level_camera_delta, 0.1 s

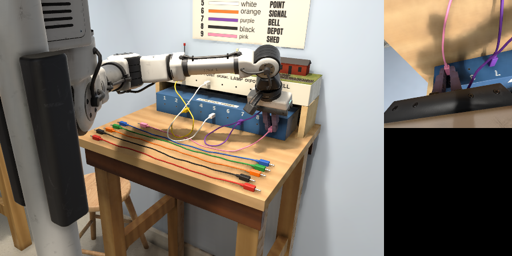R 236 363 893, 22 91 34, -84 0 54, 11. Base. Camera 407, 0 38 92, 100 -1 0

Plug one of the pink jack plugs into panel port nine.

R500499500500500500514 B500500500
